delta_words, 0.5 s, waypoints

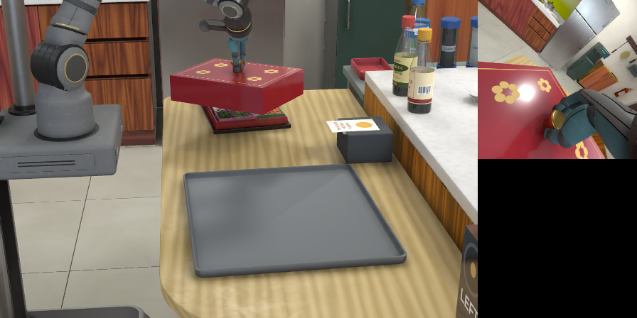R -10 560 1935, 0 100 -1, 16 1 99, 15, tips 12 23 104, 20 51 105, 5 50 105. Base. Camera 745, -1 39 92, 100 1 0

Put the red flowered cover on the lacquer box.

R right 6 up 1 away 78 cw 22 close 15t502512497i499492498m501495498 B500500500
